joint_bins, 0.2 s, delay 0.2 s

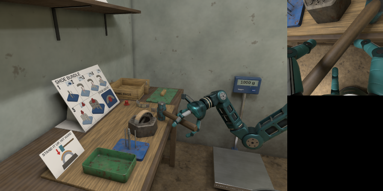R joints 22 32 113 51 -80 128, 636 -80 37, 68 8 -73, -51 -66 -55, 99, tips 0 -58 153, 50 29 152, -50 29 153. Torso joints 407. Base. Camera 783 730 501, 3 -94 -35, -100 -3 -2

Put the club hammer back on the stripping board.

136 135 147 135 110 147 169 128 128 128 128 128 128 128 128 128 128 128 128 128
